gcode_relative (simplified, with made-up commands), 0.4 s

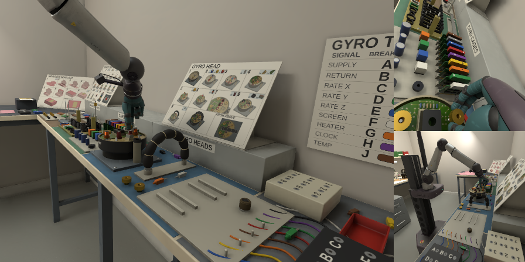R 596 161 903, 0 0 -100, 55 83 0, 17, tips 15 30 124, 24 62 125, 7 62 125, -10 43 56, -22 42 51. Base. Camera 165 -587 1081, 72 66 -21, 68 -73 7

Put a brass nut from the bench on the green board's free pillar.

G91 G1 X-0.5 Y-0.3 Z-8.6 A0.0 B0.0 C0.0 S1.8
